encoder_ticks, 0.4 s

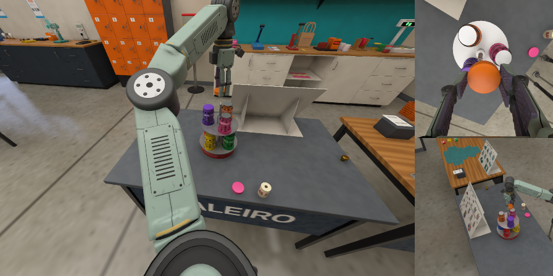R joints -20 118 81 56 70 113 33, 796 -124 1117, -1 -1 -100, -97 -25 1, 52. Torso joints 620. Base. Camera 239 -9 1356, 73 -8 -68, -11 -99 0
1824,3392,2966,2681,2841,3332,2421,52,620,0,0,2048

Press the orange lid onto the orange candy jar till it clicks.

1973,3343,3040,2509,2912,3296,2484,42,620,0,0,2048
